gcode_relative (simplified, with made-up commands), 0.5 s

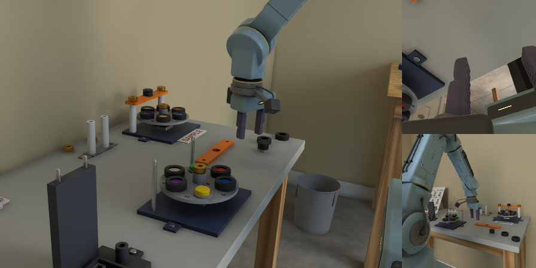R 495 49 85, 1 -1 -100, -41 -91 0, 47. Base. Camera 224 867 367, 39 -86 -32, -90 -43 5

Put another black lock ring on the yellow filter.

G91 G1 X10.2 Y-126.3 Z-20.7 A-0.1 B0.4 C-14.1 S47.5
